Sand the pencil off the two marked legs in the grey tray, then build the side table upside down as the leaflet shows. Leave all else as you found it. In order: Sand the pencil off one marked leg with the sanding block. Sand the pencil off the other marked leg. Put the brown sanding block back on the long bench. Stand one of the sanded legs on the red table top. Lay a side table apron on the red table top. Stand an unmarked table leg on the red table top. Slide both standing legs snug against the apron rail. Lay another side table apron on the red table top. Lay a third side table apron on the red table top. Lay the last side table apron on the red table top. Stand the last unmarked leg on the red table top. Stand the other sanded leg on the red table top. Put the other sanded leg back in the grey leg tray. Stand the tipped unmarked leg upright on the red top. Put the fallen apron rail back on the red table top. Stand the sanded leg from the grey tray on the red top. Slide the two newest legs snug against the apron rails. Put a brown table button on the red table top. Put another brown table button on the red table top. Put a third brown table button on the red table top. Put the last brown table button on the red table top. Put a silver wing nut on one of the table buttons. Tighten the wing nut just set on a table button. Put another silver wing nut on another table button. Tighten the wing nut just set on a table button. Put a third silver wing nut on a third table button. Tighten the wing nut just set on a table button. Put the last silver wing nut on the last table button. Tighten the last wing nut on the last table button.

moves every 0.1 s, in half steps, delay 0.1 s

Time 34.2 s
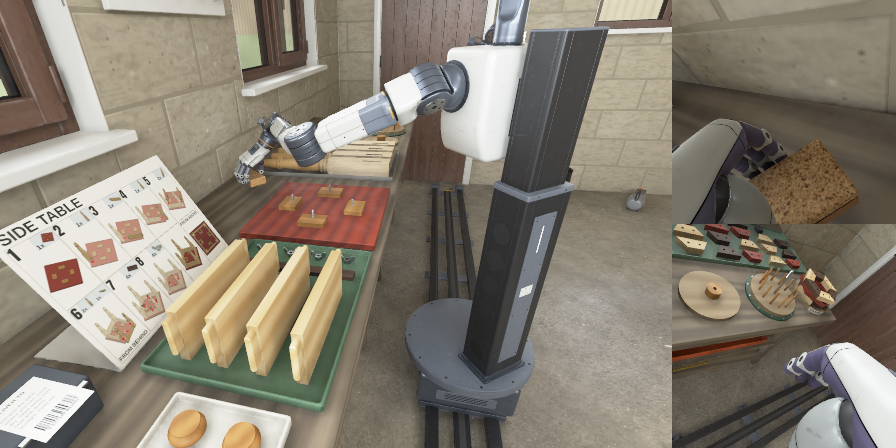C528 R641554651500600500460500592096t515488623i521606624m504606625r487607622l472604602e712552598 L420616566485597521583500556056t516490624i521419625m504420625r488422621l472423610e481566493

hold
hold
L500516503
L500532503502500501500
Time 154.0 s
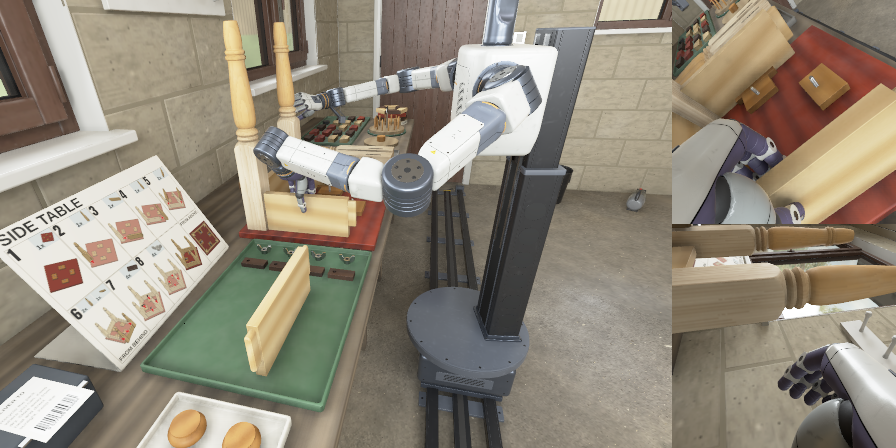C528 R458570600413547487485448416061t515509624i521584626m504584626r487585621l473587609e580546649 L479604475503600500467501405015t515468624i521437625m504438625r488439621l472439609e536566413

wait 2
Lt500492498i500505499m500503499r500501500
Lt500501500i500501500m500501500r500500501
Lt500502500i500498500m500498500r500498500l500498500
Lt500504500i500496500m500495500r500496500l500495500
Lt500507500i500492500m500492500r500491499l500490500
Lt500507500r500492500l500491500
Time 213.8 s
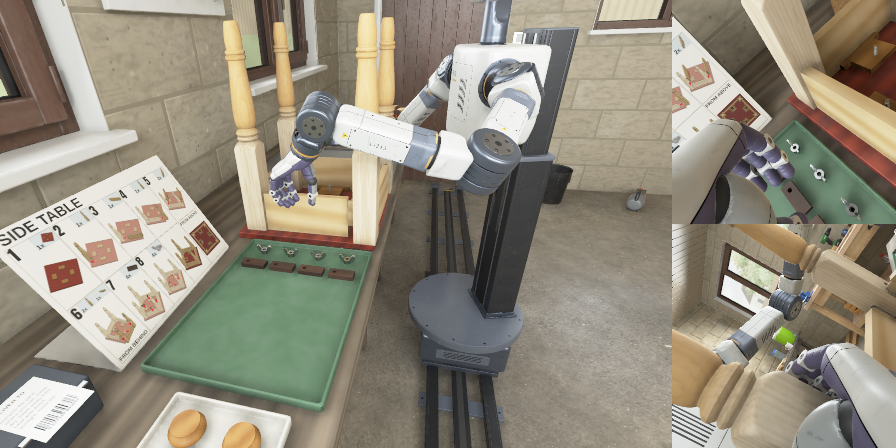C528 R541569546595478477476499403078t515500624i521592626m504592625r487591621l472592608e565597630 L481582437516598509585491448032t515477624i521430625m504430625r488429621l472427609e571555412

Rt500503500
hold
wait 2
R477506506
R453514511t500505500i500496500m500495500r500495500l500495501
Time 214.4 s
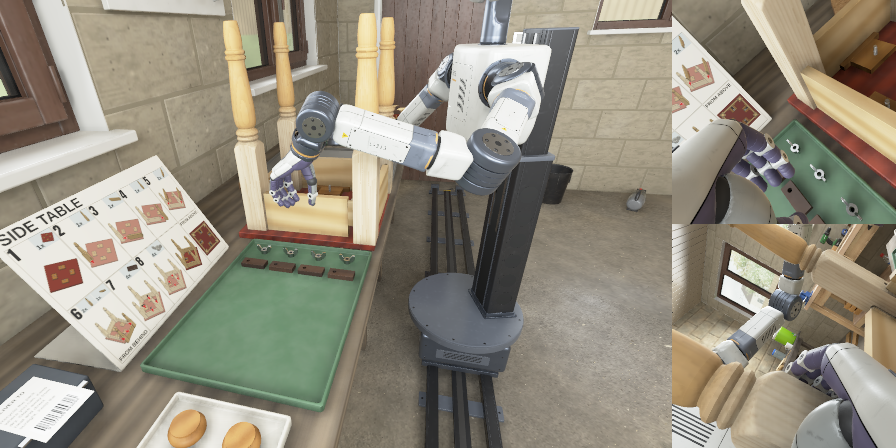C528 R541569546595478477476499403073t515503624i521590626m504591625r487591622l473592608e565597630 L481582437516598509585491448032t515477624i521430625m504430625r488429621l472427609e571555412

R424518517501502504500
R412518522502504509500t500505500i500496500m500495500r500495500
R427510522501506519500t500503500i500499500m500499500
R453502520500508527500t500512500i499494500m500497500
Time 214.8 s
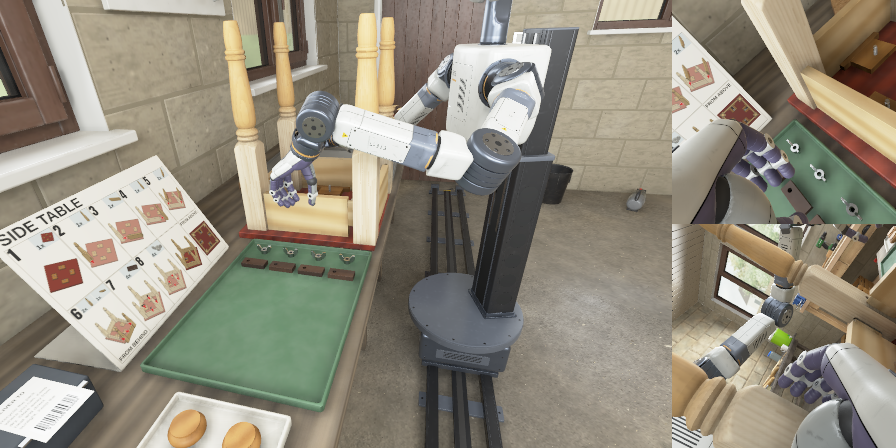C528 R529572549595481475475499403065t515507624i521587626m504586625r487586621l473587609e558594626 L481582437516598509585491448032t515477624i521430625m504430625r488429621l472427609e571555412

R474496517501510534500t500504500i500498500m500499500
R482492520502512536500t500511499i500494499m500496499
R486492525502512536500t500495500i500501500m499500500
R490492528503510534500
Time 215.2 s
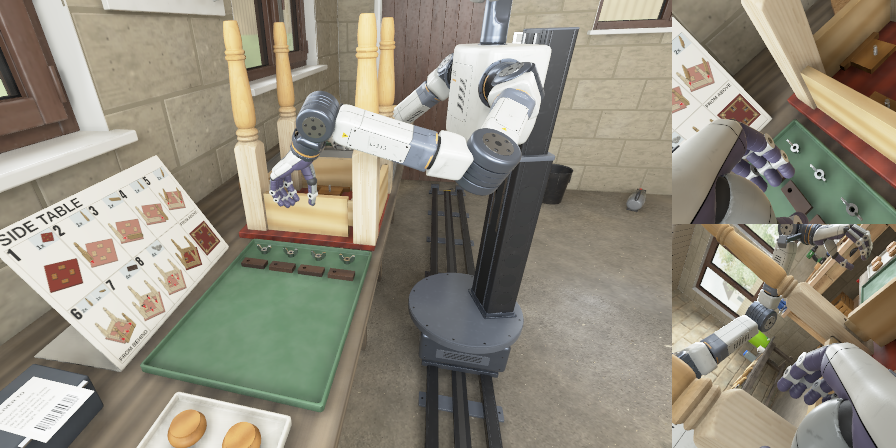C528 R521573552595500469469494405054t515515624i521583625m504584625r487585622l473587609e554589627 L481582437516598509585491448032t515477624i521430625m504430625r488429621l472427609e571555412

R493494523502506528500m500501500
R495496517503504520500
R498498508
hold
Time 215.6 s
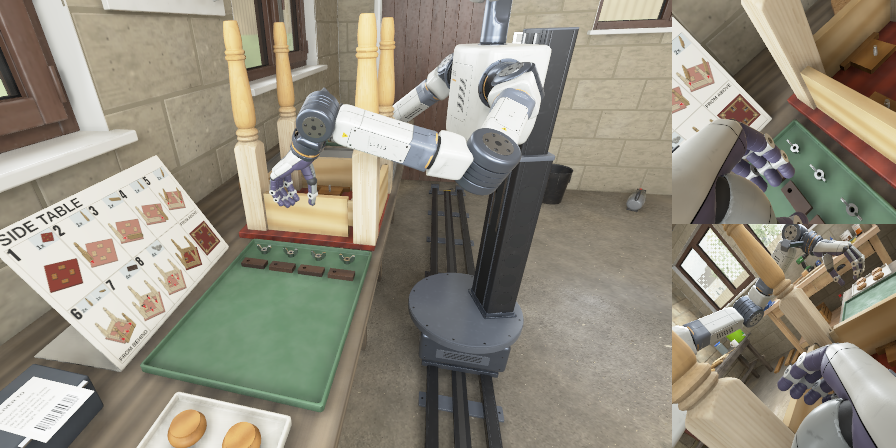C528 R519573557592519465466489407059t515510624i521584626m504584625r487585622l473587609e554586631 L481582437516598509585491448032t515477624i521430625m504430625r488429621l472427609e571555412

R500500500499500502500
hold
hold
hold
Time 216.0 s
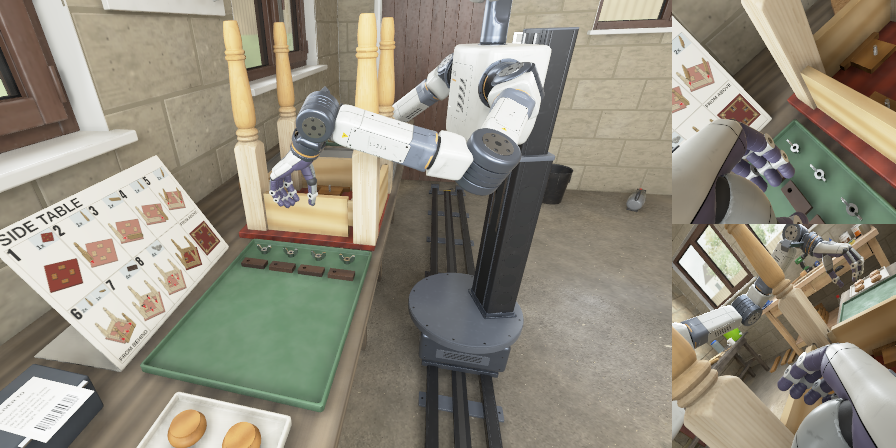C528 R519573557591520464466488407059t515510624i521584626m504584625r487585622l473587609e554586632 L481582437516598509585491448032t515477624i521430625m504430625r488429621l472427609e571555412

B501503498
B503512491
B507525482
B511538473
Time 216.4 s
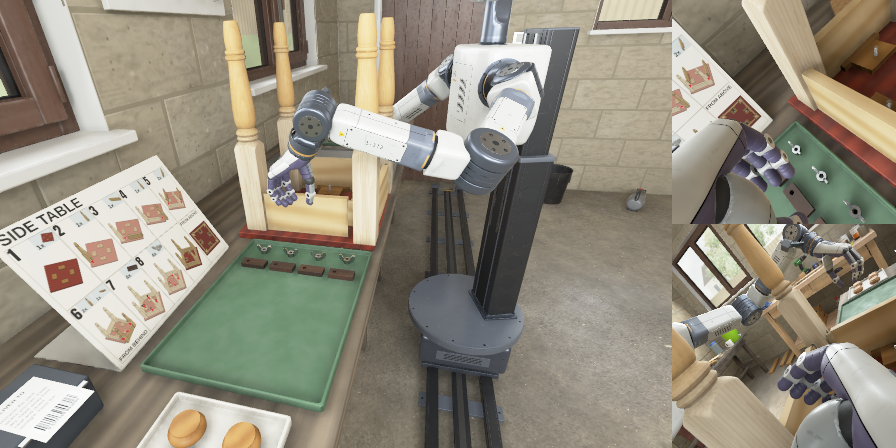C528 R519573557591520463465488407059t515510624i521584626m504584625r487585622l473587609e555586631 L479581437516598509584491447032t515477624i521430625m504430625r488429621l472427609e569555410

B513548466
B514557460
B513561457
B512562456
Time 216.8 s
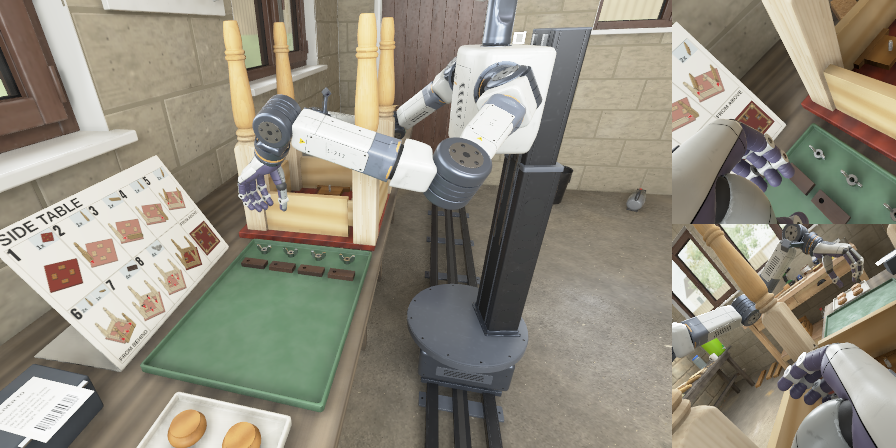C528 R516573546586520454455488411059t515510624i521584626m504584625r487585622l473587609e559586618 L464582431517598507578491438032t515477624i521430625m504430625r488429621l472427609e553555398

B510560457
B506555461
B503546468
B502534476
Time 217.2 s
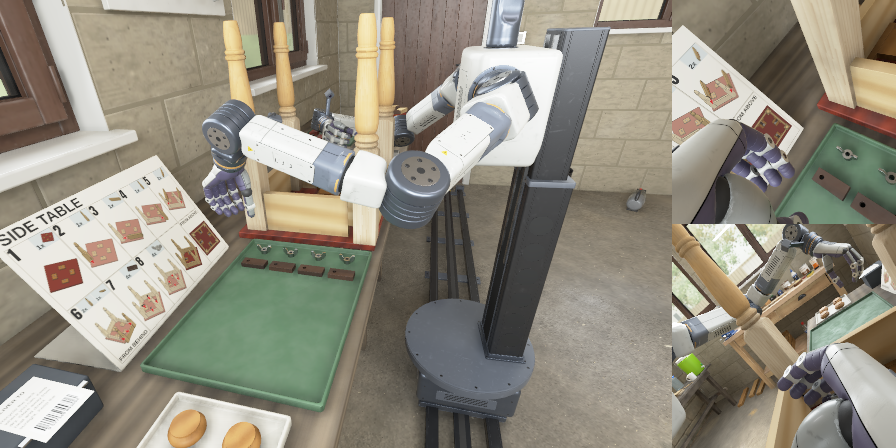C528 R514573534580520443445489418059t515510624i521584626m504584625r487585622l473587609e566586600 L449582427518598505570491429032t515477624i521430625m504430625r488429621l472427609e532555382

B501521485
hold
hold
hold
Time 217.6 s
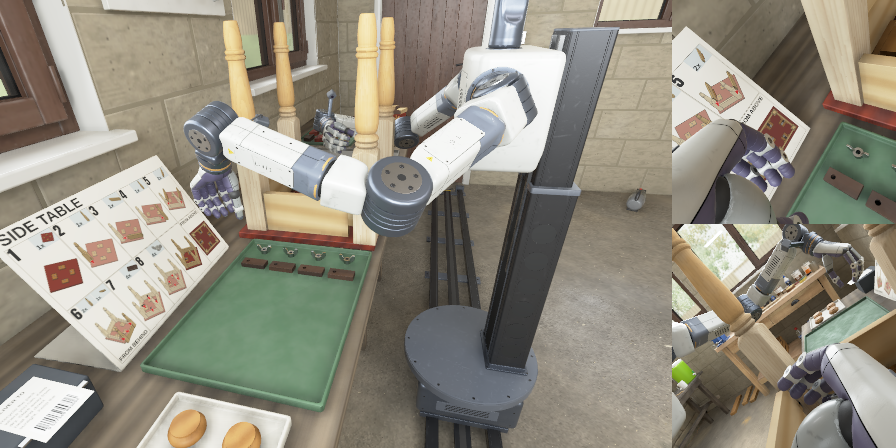C528 R514573530578520441442489420059t515510624i521584626m504584625r487585622l473587609e568586593 L445582425518598505568491427032t515477624i521430625m504430625r488429621l472427609e524555377

hold
R500500498
hold
hold
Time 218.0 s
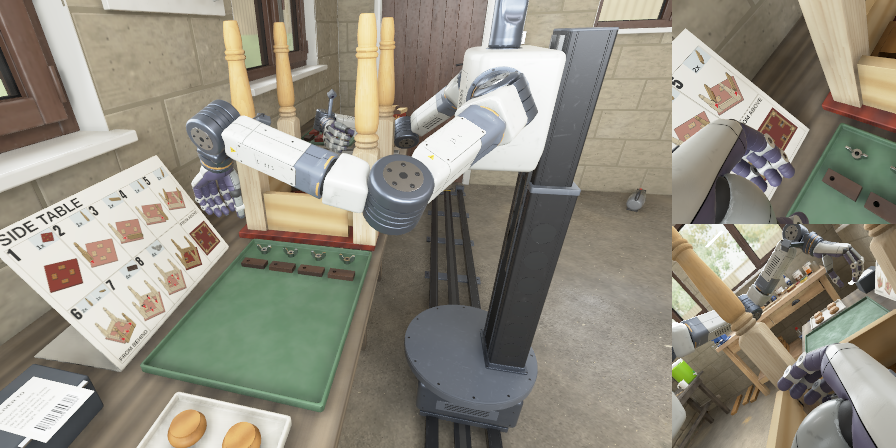C528 R515573531578520441442488420059t515510624i521584626m504584625r487585622l473587609e568586593 L445582426518598505568491427032t515477624i521430625m504430625r488429621l472427609e524555377

hold
R504498512504502508500 L506508514508504500500t500507500i500493500m500493500r500493500l500493500
R506498524506504518500 L512516528518510500500t500514500i500486500m500486500r500487500l500486500
R512498540510506528500 L520528540528516502500r500487500
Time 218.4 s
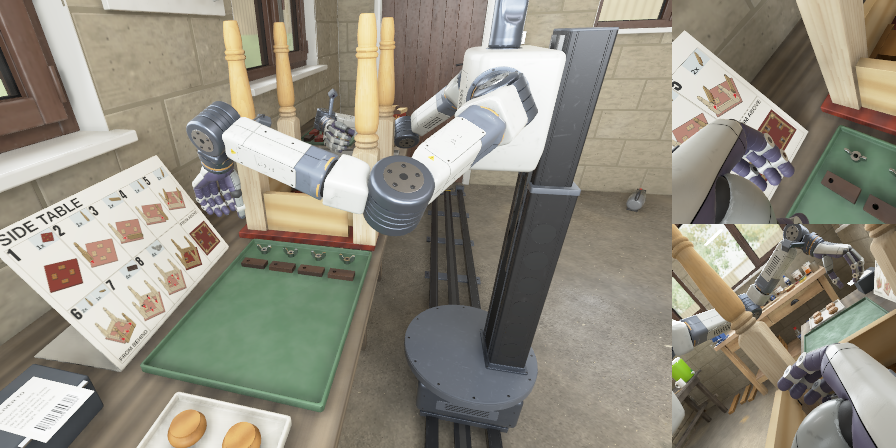C528 R515573532577524440442488420059t515510624i521584626m504584625r487585622l473587609e569586594 L446583427518598507567494426038t515480625i521427626m504426625r487426621l472423609e524555377

R516502550512506534500 L526530544534518504500
R522508558516506536500 L536536542536520504500
R526514562516504536500 L542538534536520506500
R530520566516504536500 L550542520534522510500
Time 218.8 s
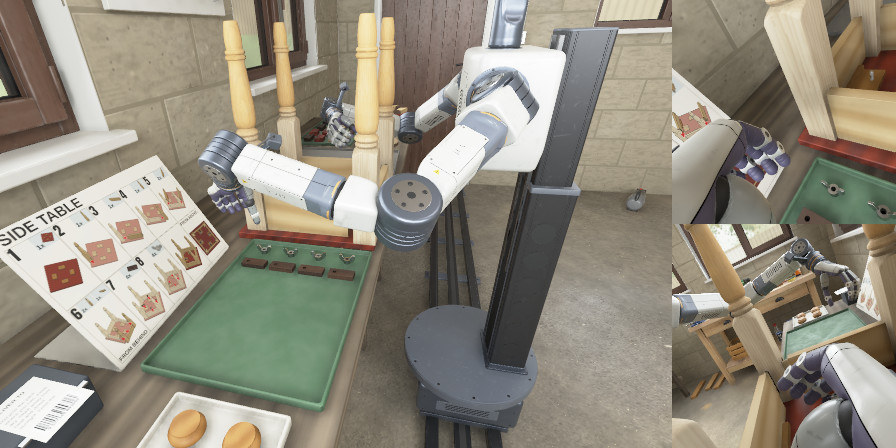C528 R518574542567545440442482421059t515510624i521584626m504584625r487585622l473587609e574584600 L451589436517595526557512418060t515490625i521416625m504416625r487415621l472413609e528562376

R532524568514502538500 L560546510532522514500
R536530568514500538500 L576550496528524518500
R540536570516500538500 L592552486524526522500
R546542568516500536500 L604548479514526526500
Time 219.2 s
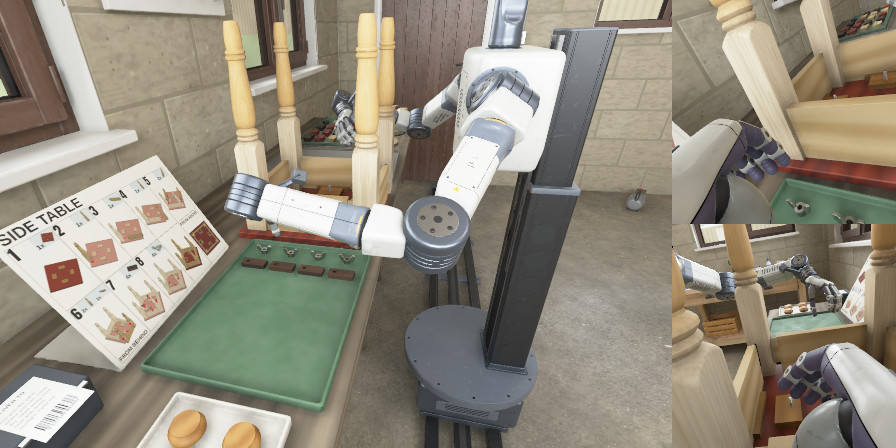C528 R523580555552565445446475420059t515510624i521584626m504584625r487585622l473587609e585582607 L463597438513590543541534416060t515491624i521416625m504416625r487415621l472413609e539570371

R548546566516498536500 L612544477506528526500e588486444
R550550562514496536500 L618538481498530524500e578466446
R552552556514496538500 L620532487494534522500e570454450
R554554546514496538500e596482518 L620524493490536520500
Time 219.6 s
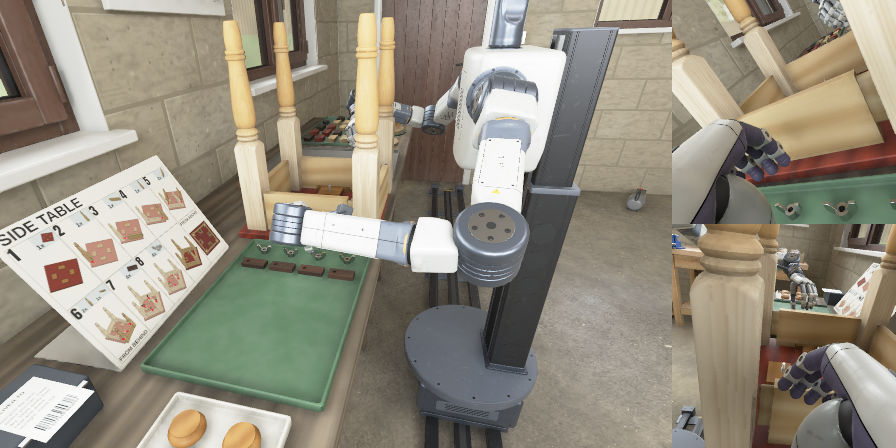C528 R532590568534581452453471417059t515510624i521584626m504584625r487585622l473587609e600580613 L485605435506590544518542411060t515491624i521416625m504416625r487415621l472413609e555568361

R558556536514496538500e600480515 L622520499490538516500
R560554522512494538500 L620512503490538512500
R562552510512492538500 L614508507492538508500
R564548492510492536500 L594504506494534506500
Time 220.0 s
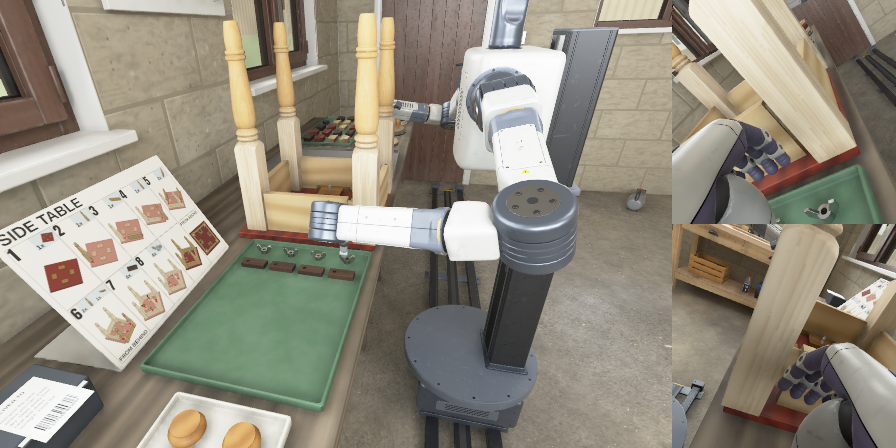C528 R542601574513591460464467413059t515510624i521584626m504584625r487585622l473587609e619577615 L507608434505593537491537408060t515491624i521416625m504416625r487415621l472413609e565557353

R562544478510492534500 L568504504496524502500
R550532472508494528500 L536502500496512500500e506486496
R536522476506496520500 L514500500e500490498
R518510486502498510500 L502500500500502500500e496494500
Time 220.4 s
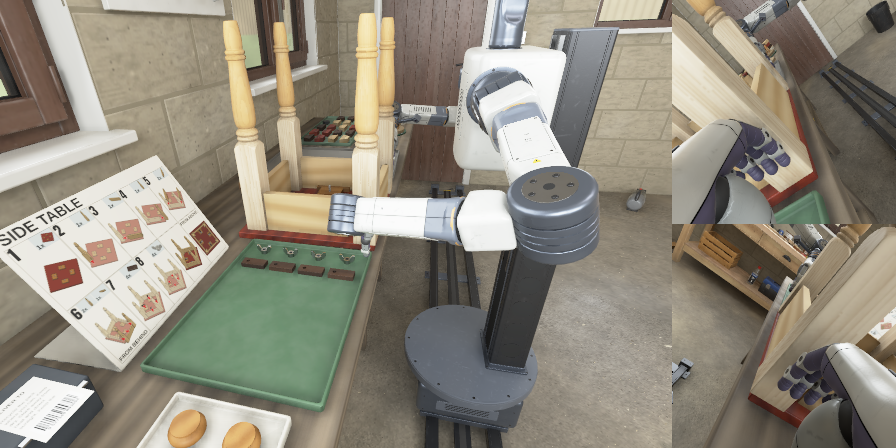C528 R552608571494594467475466409059t515510624i521584626m504584625r487585622l473587609e636577611 L519609435508594533477534409060t515491624i521416625m504416625r487415621l472413609e569552351

hold
hold
hold
R498522492 L500522506
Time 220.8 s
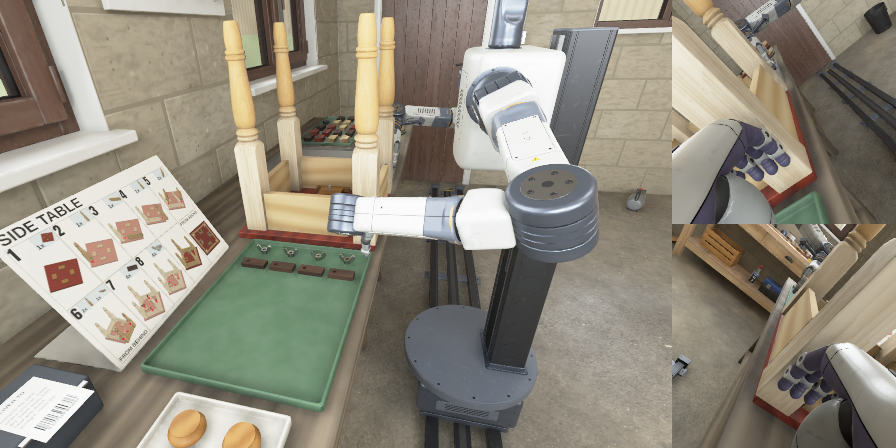C528 R554609570492594467477466409059t515510624i521584626m504584625r487585622l473587609e640578609 L519609435508594533477534409060t515491624i521416625m504416625r487415621l472413609e569551351

R496544484500498500500 L500544514500498498500
R492550476 L502550522
R492538474 L504540526
R494522476 L506522524
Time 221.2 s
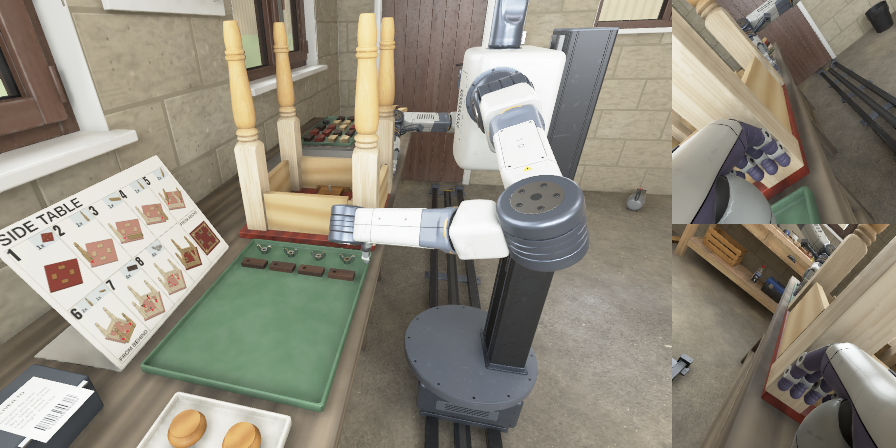C528 R553616567492594467478466409059t515510624i521584626m504584625r487585622l473587609e639581607 L520616438509594533478535409060t515491624i521416625m504416625r487415621l472413609e567555352

R498510480 L506508520
R496500482 L506500518
R496500478 L506500520
R496500476m500503501 L506500522
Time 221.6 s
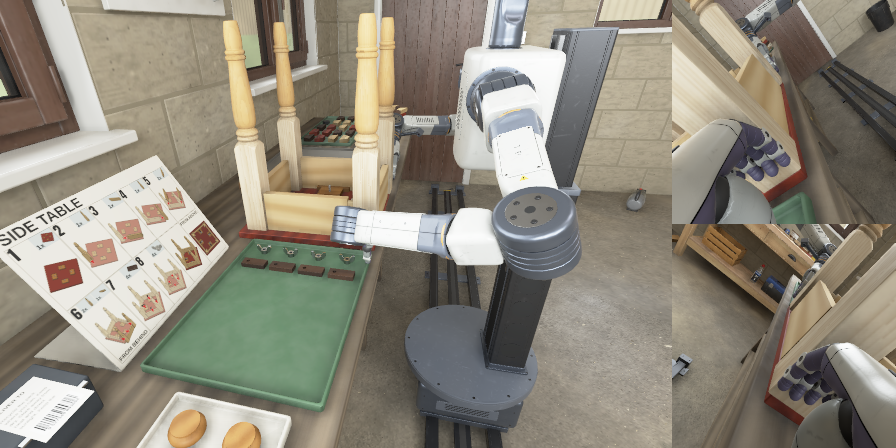C528 R552618563492594467478466409058t515510624i521584626m504581625r487585622l473587609e638583606 L521618442509594533478535409059t515491624i521416625m504419625r487415621l472413609e567560354

R496500476m499505501 L506500522m500495501
R494500478m499506501 L504500520
R494502478m499507501 L506500518m500493501
R496502480m499509501 L506502514m500491501
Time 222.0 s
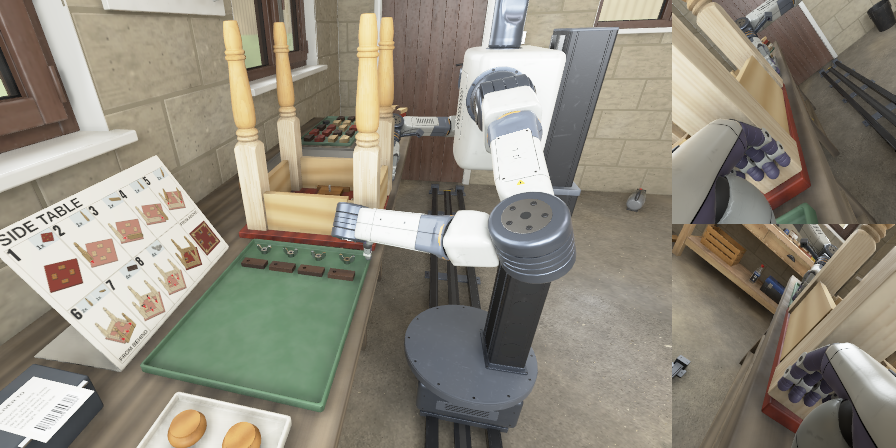C528 R551618560491594466477465409057t515510624i521584626m504578625r487583622l473587609e638584605 L521618445508594534478535409057t515491624i521416625m504422625r487415621l472413609e567562355

R498504480m499512500 L508502514m500488501
R498504480m500514500r500502500 L508502514496502500500m500486500
Rm500515500 L510502514m500485500
Ri500504500m501512500 Lm500486500
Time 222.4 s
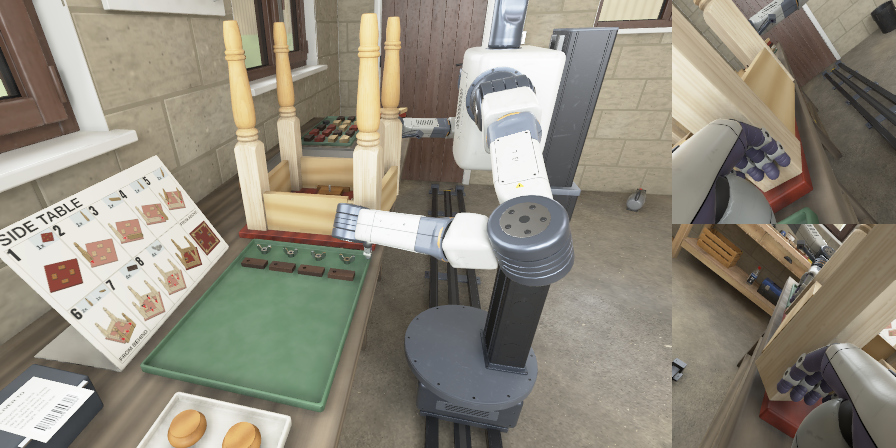C528 R550618557491593465477464410058t515510624i521581626m503584625r487585622l473587609e637585605 L521618446509593535479536409058t515491624i521416625m504420625r487415621l472413609e567564355

R504498496i500504500 Lm500488500
Rm502503499
Rm501500499 Lm501494499
Ri500502499m500494500 Lm501498499
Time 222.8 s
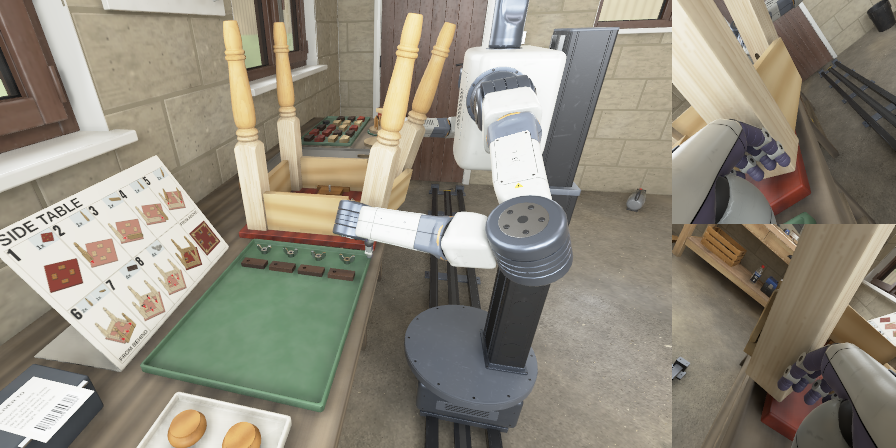C528 R551618557492594467478466409064t515510624i521585626m504592625r487585622l473587609e637585605 L522618447509594533478534409064t515491624i521416625m504408626r487415621l472413609e566564355

Ri500500499m500493500 Lm500503500
Ri500499500 Lm500507500
Rm500496500 Lm500508500
hold
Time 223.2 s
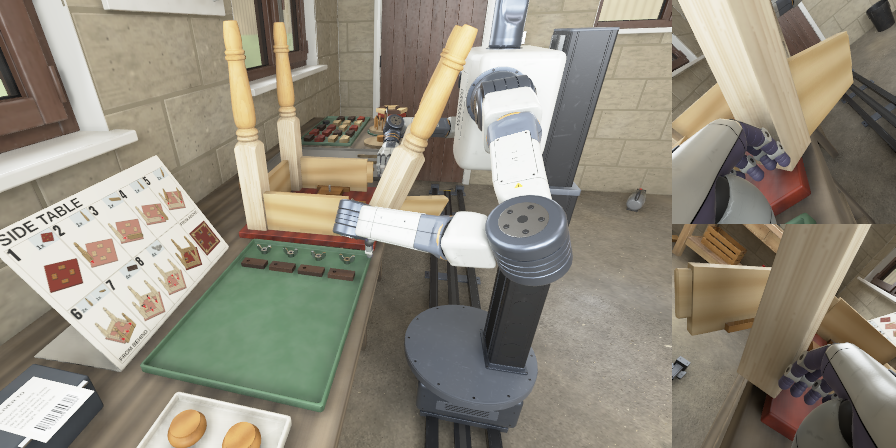C528 R551618557492594467478466409061t515510624i521585625m504586625r487585622l473587609e637585605 L522618447509594533478534409062t515491624i521416625m504411625r487415621l472413609e566564355

Ri500499500
hold
hold
hold
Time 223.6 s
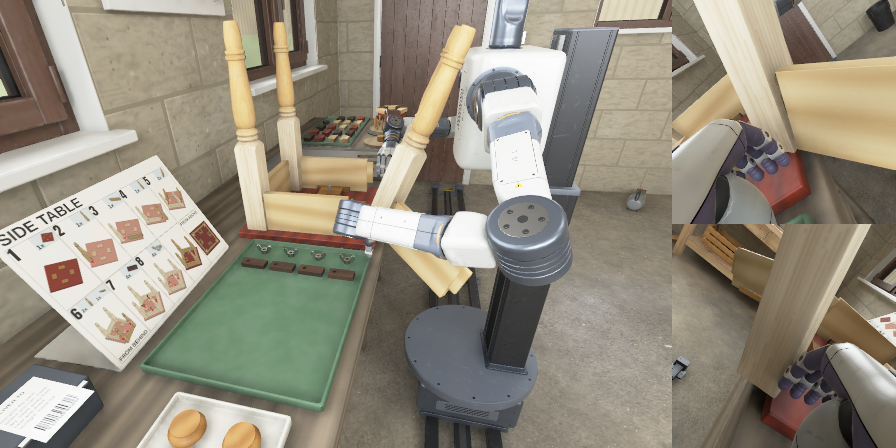C528 R551618557492594467478466409060t515510624i521584625m504584625r487585622l473587609e637585605 L522618447509594533478534409060t515491624i521416625m504415625r487415621l472413609e566564355

hold
hold
hold
hold
